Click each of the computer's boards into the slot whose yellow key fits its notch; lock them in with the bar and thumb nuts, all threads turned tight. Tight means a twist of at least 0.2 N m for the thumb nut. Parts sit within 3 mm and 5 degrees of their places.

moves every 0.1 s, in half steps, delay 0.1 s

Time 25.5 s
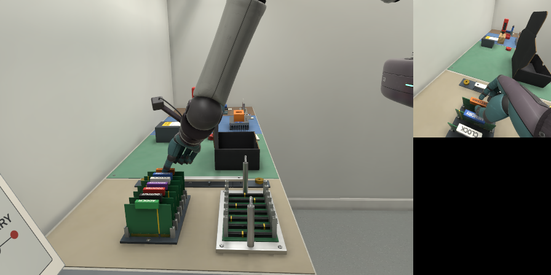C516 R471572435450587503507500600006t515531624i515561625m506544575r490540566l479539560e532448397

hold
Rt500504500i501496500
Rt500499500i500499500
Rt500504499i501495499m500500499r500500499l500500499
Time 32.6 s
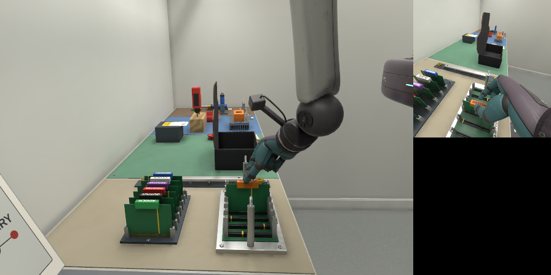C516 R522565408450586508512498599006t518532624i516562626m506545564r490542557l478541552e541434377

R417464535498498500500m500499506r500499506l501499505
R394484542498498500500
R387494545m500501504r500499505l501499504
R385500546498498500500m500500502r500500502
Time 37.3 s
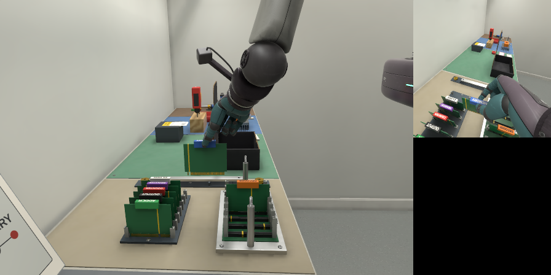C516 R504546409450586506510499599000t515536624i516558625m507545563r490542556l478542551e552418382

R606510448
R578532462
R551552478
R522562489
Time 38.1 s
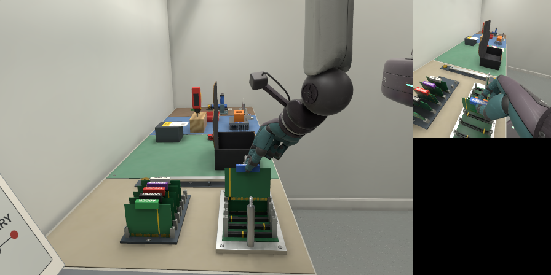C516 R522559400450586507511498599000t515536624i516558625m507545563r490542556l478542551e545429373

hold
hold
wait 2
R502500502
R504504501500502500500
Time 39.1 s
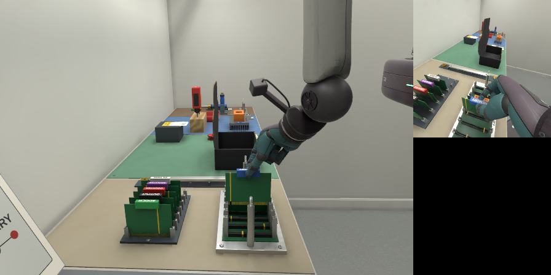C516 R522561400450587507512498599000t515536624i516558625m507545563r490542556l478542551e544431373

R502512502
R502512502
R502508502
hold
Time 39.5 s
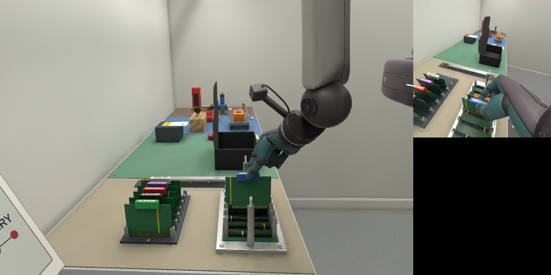C516 R522563400450587507512498599000t515536624i516558625m507545563r490542556l478542551e543433372

hold
R502500502
hold
Rt503511496r499501499
R502504502t504520492i503481492m500500501r500501500l501500501
R502516502t505531485i506471485
R502526502t506533483i507468483
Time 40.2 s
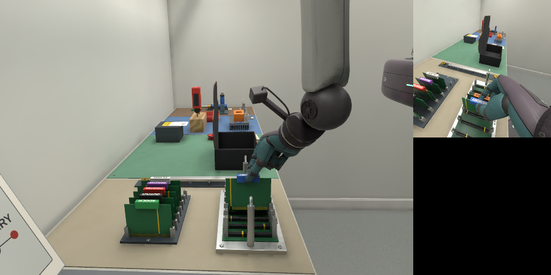C516 R522564400450587507512498599000t515537624i516558625m507545563r490543556l479542551e542434372

R502530502
R502528502t505532484m500500499l500500499
R502520502
R502512502500500500500t502517493i503483493
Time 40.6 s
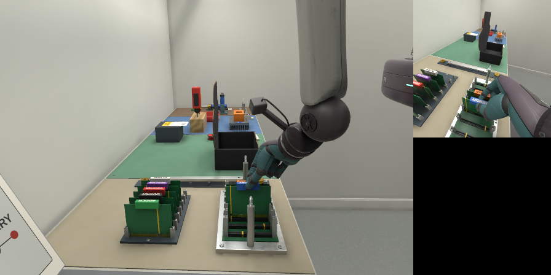C516 R522569400450586507512498599000t515537624i516558625m507545563r490543556l478542551e539439371

R502506502t501500500i500500501m500500501l500500501
Rt500498500i500502500
Rt500496500i499504500
hold
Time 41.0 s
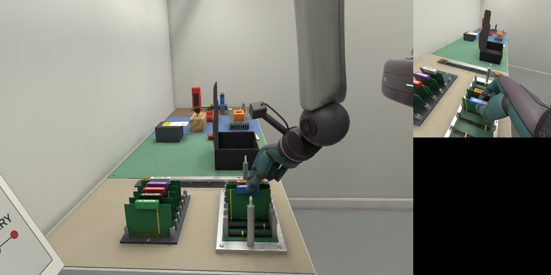C516 R522570400450587507512498599004t515534624i515561625m507545564r490543557l478542552e539440371

hold
Rt500497500i500501500m500498503r500498504l500500501
hold
R502496502m500499503r500499502l500500501
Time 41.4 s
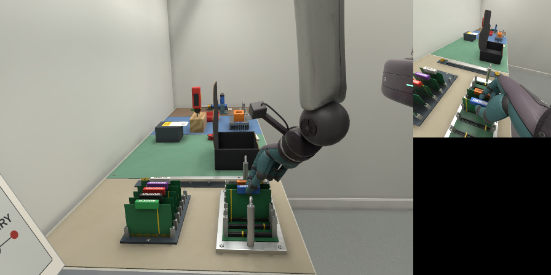C516 R522570400451587507512498599007t515531624i515562625m507543566r490541560l478542553e539440371

R502492502r500500501l500500501
R503484504500498500500m500501501l500500501
R505476503498494500500m499501503r500500502l500500502
R505476503496492501500m499501504r500499503l501498503e513474502
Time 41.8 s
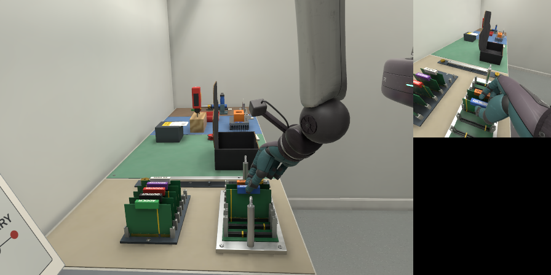C516 R522567400450587506510499600008t515531624i515563626m506543569r490541561l478541554e540438371

Rr500498503l501499503
Rm500500502r500499503
Rm500500502l500500502
Rt500504501i500495500m500500503r500501502l500499503
hold
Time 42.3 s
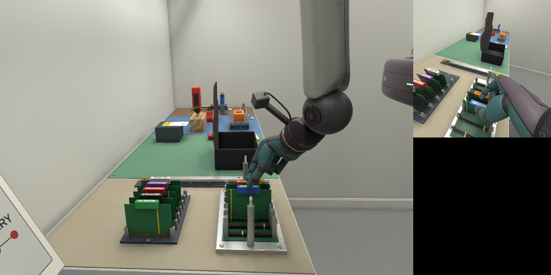C516 R522566400450587504508500600008t515531624i515563626m506544572r490540565l478540558e541436371

Rt500504500i500494500
Rt500506500i501494500
Ri501494500
Rt500505500i501494500
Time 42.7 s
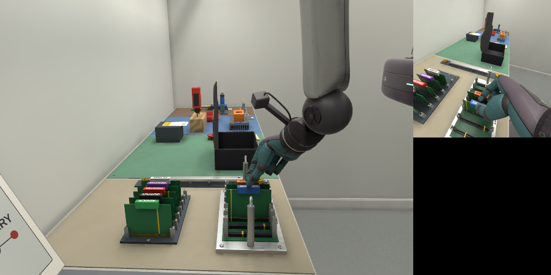C516 R522566400450587504508500600000t515538625i516555626m506544574r490540566l478539560e541436371

R502504502t500506499
R502512502t501509497i502490497m500500499l501500499
R503520504t502521492i503479491m500500497r500500497l501500498
R503522504t501514495i502486495l501500497
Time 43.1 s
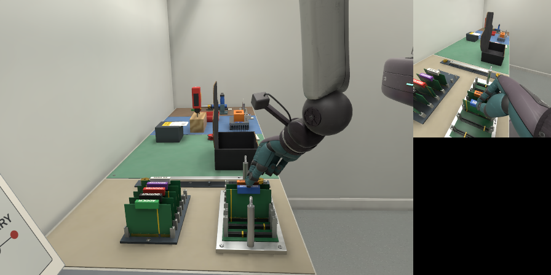C516 R522567400450587504508500600000t515541624i518551625m506544573r490540566l479539559e540438371

R502524502m500500497r500500497
R502528500t502525489i504474487m500500497r499500497l500500498
R502528500t503534482i507465479m500500497l500500498
R500528502i507465479m500500497r500500497l500500498
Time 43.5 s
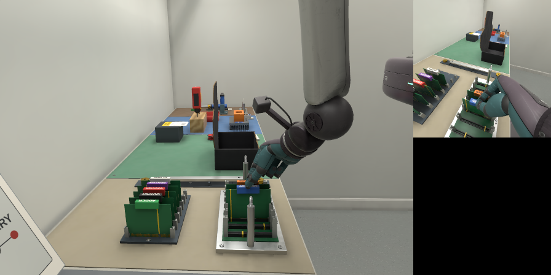C516 R522568400449586504508500600000t517542624i517551625m506544569r490540561l479540556e539439370

Rm500500497l500501498
Rm500500497r500501497l500501498
Rm500500497l500501498
Rr500501498l500501498
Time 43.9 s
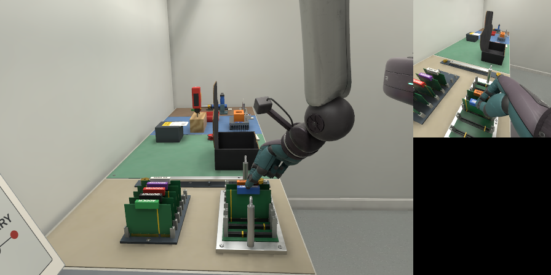C516 R522568400448586504508500600000t518542624i517550625m506544564r490541558l478541552e539439370

R500516500m500501498r500501498l500501498
R500498500
R500482500t502529484i506469482m500501500r500501500
R500468502t500514493i503485492m500499504r500498502l500500502
R496450503t500496499i500504499m500500506r500499505l501497505
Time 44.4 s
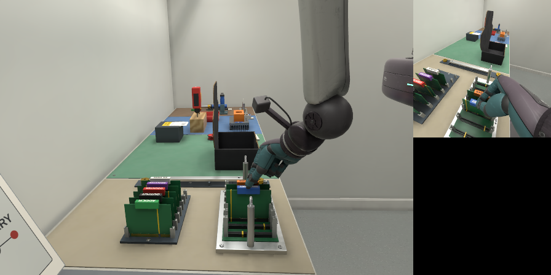C516 R522567400450587504508500600000t515542624i517551625m506545564r490542557l478542551e541436371

R487434509t500489501i499512500m500498508r500498505l501498507
R463438518m500499507r500500507
R429460531m500499504l500500504
R402484540m500500502l500500502
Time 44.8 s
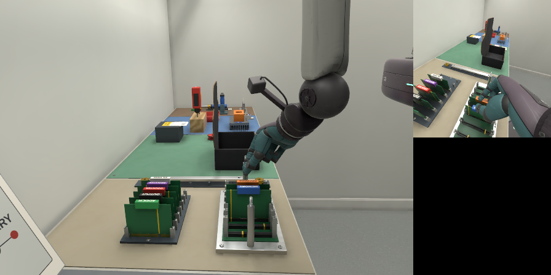C516 R516557402450587504508500600005t515532624i516562625m506543573r490540565l479539559e546426376

R389500545
R385506546
R385508546
R387510545
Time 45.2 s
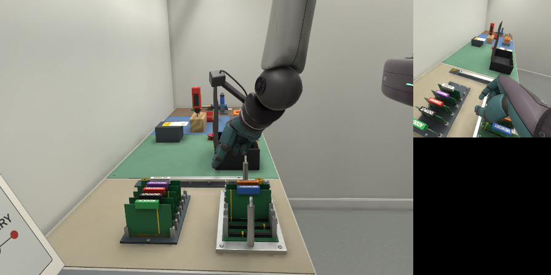C516 R499557409450587504508500600006t515531625i516562625m506543574r490540566l479539560e543429382

R387510547
R391516544
R396524543
R417532533
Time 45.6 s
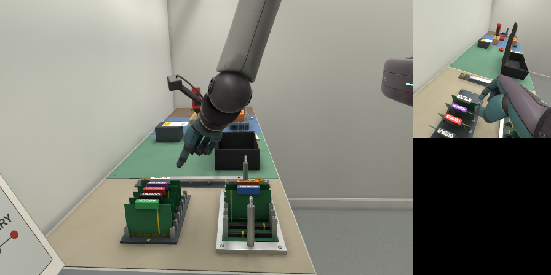C516 R477560417450587504508500600006t515531625i516562625m506543574r490540566l479539560e538436388

R449540522
R478534511
hold
hold
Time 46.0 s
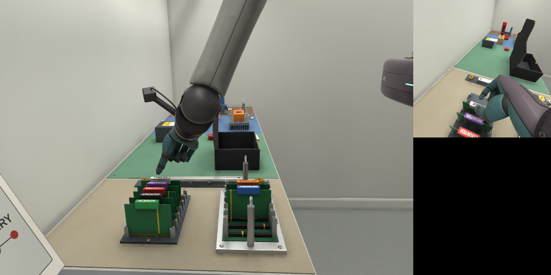C516 R470566420450587504508500600006t515531625i516562625m506543574r490540566l479539560e534444390

R502500502
hold
R502500502
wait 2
R502510502
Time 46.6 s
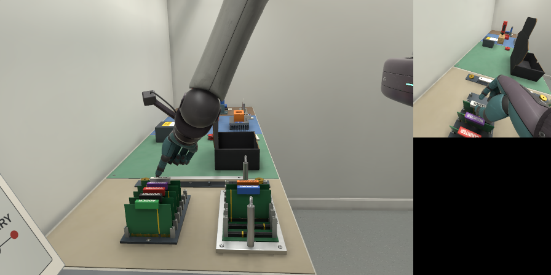C516 R470566420450587504508500600006t515531625i516562625m506543574r490540566l479539560e534444390

R502522502
R503530504
R502528502
R502518502
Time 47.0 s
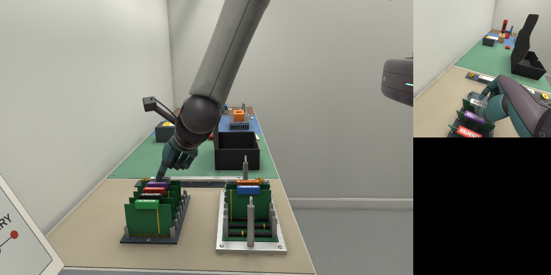C516 R470571420450587504508500600006t515531625i516562625m506543574r490540566l479539560e533447390

hold
hold
Rt500506500i500496500
hold
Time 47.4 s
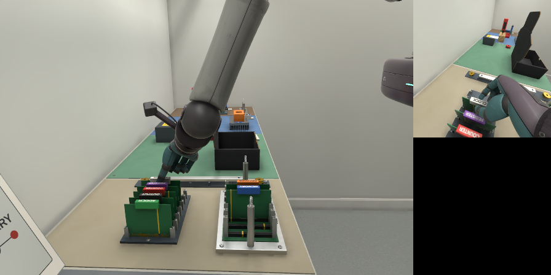C516 R470572420450587504508500600003t515534625i516561625m506543574r490540566l479539560e532448390

Rt500506500i500496500
Rt500502499i500499499
Rt501506498i501494498m500500499r500500499l500500499
Rt501510497i502490497m500500497r500500497l500500497
R502496502t501512496i502489496l501500497
R502482502m500500497r500500497
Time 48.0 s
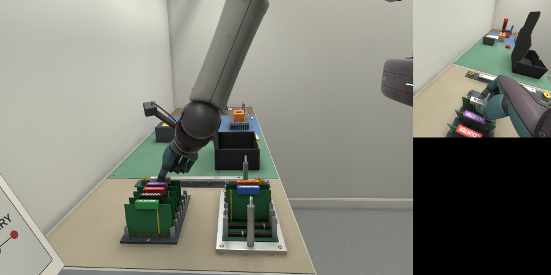C516 R470572420450587504508500600000t515536624i516559625m506543572r490540564l478539558e532448390

R502464502i501489496m500500497r500500497l501501498
R502446502m500500497l500500498e518458498
R504432501m500500497r500500497l500500498
R502412502m500500497l500500498
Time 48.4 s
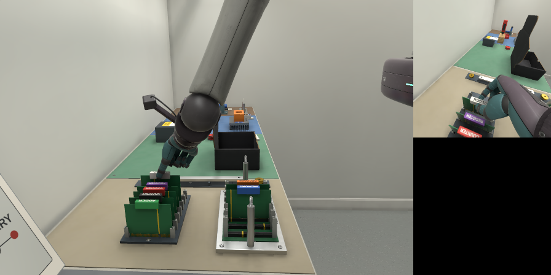C516 R470566420450587504508500600000t515537624i516559625m506543569r491540561l479540555e535442390

R508398498m500500497r499501497l500501498
R529406484502502500500
R556428464m500500497l500501498
R583458445
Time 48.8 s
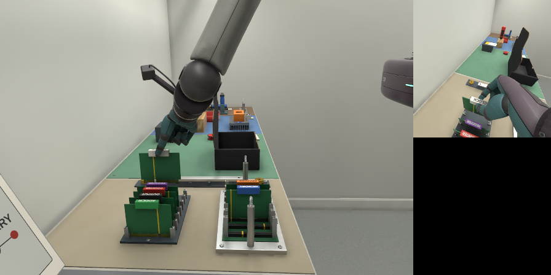C516 R474549417450587505509499600000t515537624i516559625m507544565r490541558l478541552e542429390

R595480434m500501498r500501499
R603494432502502500500
R607500432
R607500432r500501499l500501499
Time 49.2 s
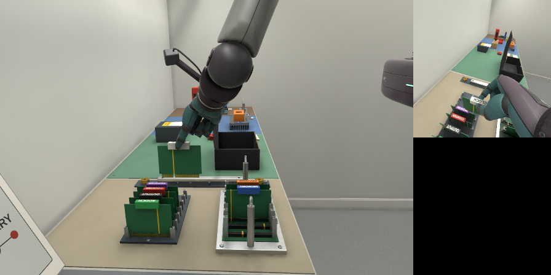C516 R488546407450587506509499600000t515537624i516559625m507544563r490542557l478541552e548422383

R606498430500502500500
R606498430
R605500432502502500500e524488448
R599506435e520496447
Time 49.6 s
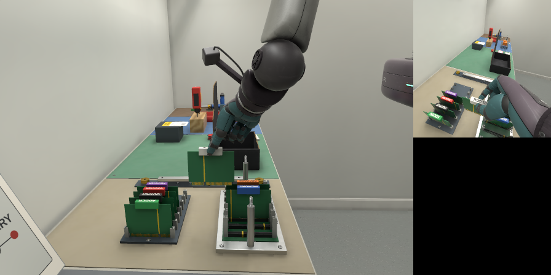C516 R506546395450586507510498599000t515537624i516559625m507545563r490542556l478542551e553419375

R589514443e510508449
R564534461e491528457
R537552480500502498500e474546462
R515560493
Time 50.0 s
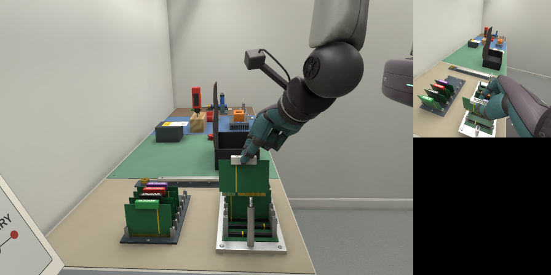C516 R520550386450586508510497599000t515537624i516559625m507545563r490542556l478542551e552423367

R506554499
R504534499
hold
R502502502
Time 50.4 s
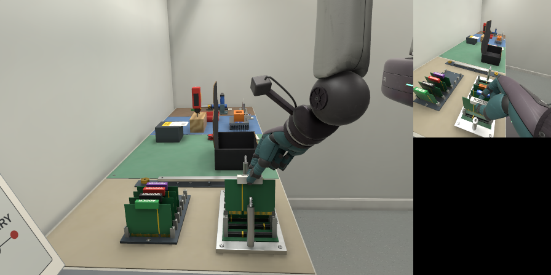C516 R521559385451587508511497599000t515537624i516559625m507545563r490542556l478542551e548429364

hold
hold
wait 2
R502500502500498502500
R502506502502496502500
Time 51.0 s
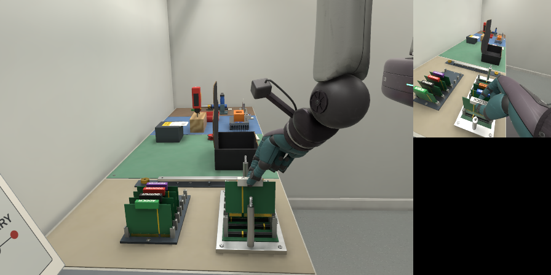C516 R521559385451587508511497599000t515537624i516559625m507545563r490542556l478542551e548429364

R502510502504496501500
R502512502
R502512502
R502512502
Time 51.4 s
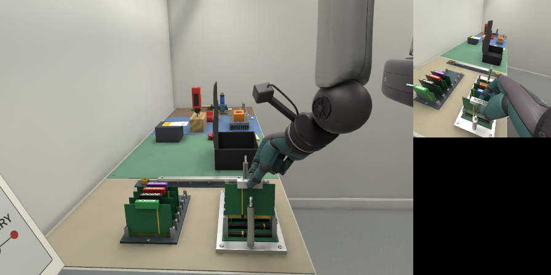C516 R521561385450586509509495599000t515537624i516559625m507545563r490542556l478542551e547432362

R502512502
R502512502
R502510502
hold
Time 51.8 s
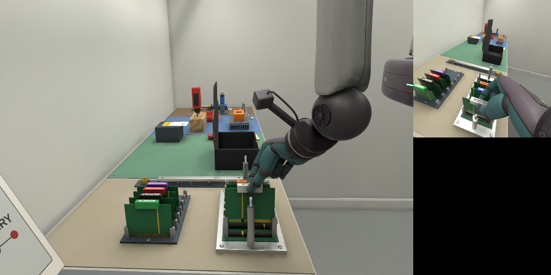C516 R521563385450586509509495599000t515537624i516559625m507545563r490542556l478542551e546434361

hold
hold
R502506502
R502514502t502519493i503481493m500500501r500500501l501499501
R502522502t504530486i506471486
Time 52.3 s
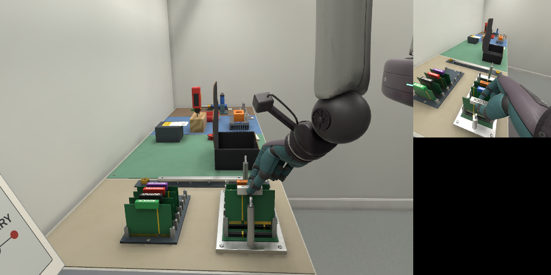C516 R521564385450586509509496599000t515537624i516559625m507545563r490542556l478542551e545436361

R502524502t504532484i506469484
R502524502m500501499r500501499
R502522502l500501499
R502522502
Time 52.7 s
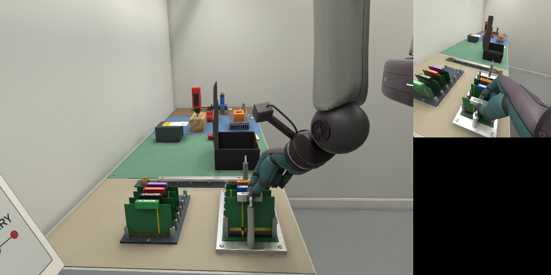C516 R521569385450586509509496599000t515538624i516558625m507545563r490543556l478541551e544440359

R502522502
R502522502
R502524502500498500500
R502528502
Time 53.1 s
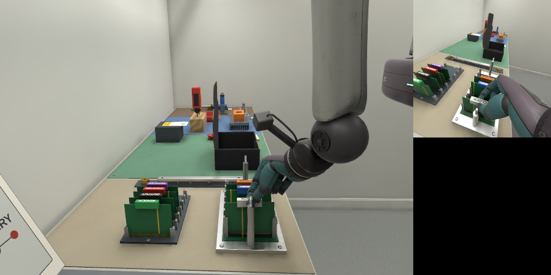C516 R521571385450586509509495599000t516538624i517558625m507545563r490543556l478542551e543443358

R502530502
R500530502
hold
hold
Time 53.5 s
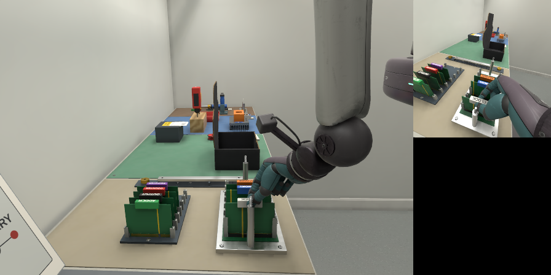C516 R521571385449585509509495600000t518538624i517558625m507545563r490543556l478542551e542444358

hold
R496512503t500516494i502484494
R496498503t499500500i500499500
R496494503t500498500i500502500
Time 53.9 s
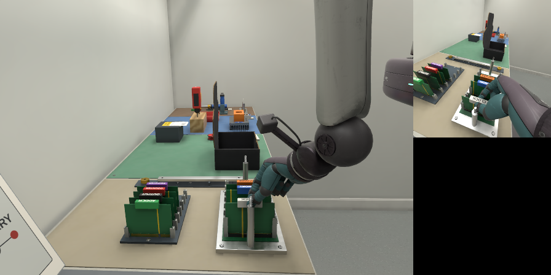C516 R521571385450586508508495600000t518538624i518559625m507545563r490543556l478542551e543443358

R498492502t500497500i499503500
R498484500
R496468501i500501500
R489446506t503499500i500499500
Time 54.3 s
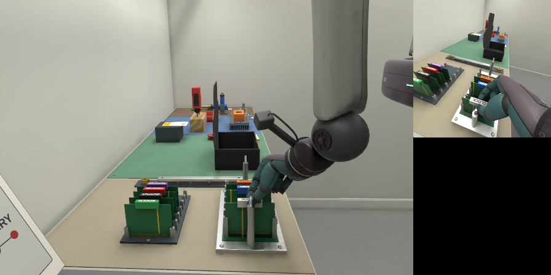C516 R521568385450586508508495600003t515535624i517561625m507545563r490543556l478542551e543440359

R475430515498500500500t504499500
R445442531t503498500m500500501
R416464547496500501500t499497500i499500500m500499505r500499502l500499501
R395486558t497498500i499501500m500498507r500498506l501498505
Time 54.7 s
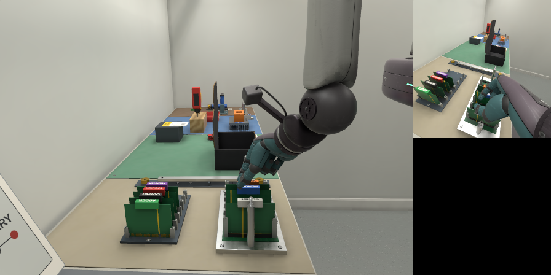C516 R513560389450587507508497600004t519533624i517561625m507545564r490543556l478542551e546431367

R388494563m500499504r500499504l500498504
R388498563498500500500t498499500i499501500m500498504r500497504l501498506
R390498563t499499501m500499504r500498504
R390500563496498501500l501500504
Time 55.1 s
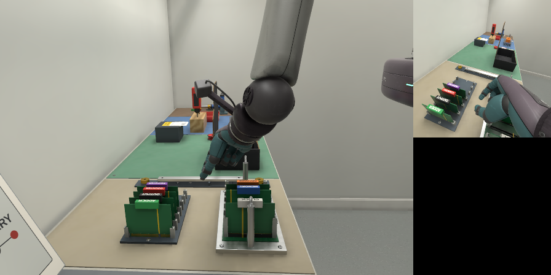C516 R493559399450587506509498600005t516532624i515562625m507542571r490539563l479539558e542432376

R390502563l500500502
R394510560m499501502r500500502
R405520554r500501501
R434532538498500500500r500501501e473550520
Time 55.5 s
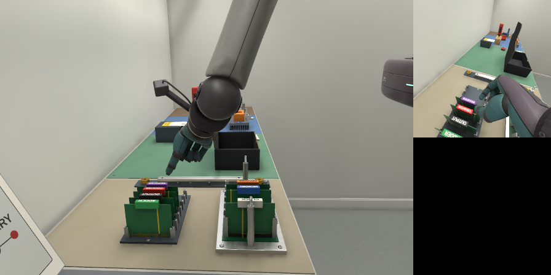C516 R472562410451587505508499600006t516531625i515562625m506543574r490540565l479539560e537438385

R464536522e479544506
R489528508e487528498
hold
hold
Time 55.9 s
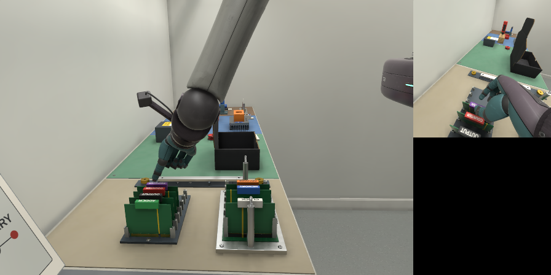C516 R469566412450587504508500600006t516531625i515562625m506543574r490540566l479539560e534444386

hold
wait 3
R502510500
R501520496
R501530496
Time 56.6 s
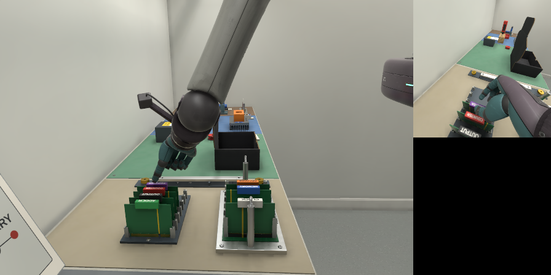C516 R469568412450587504508500600006t516531625i515562625m506543574r490540566l479539560e534445385

R502528498
R502518502
R502508502
hold
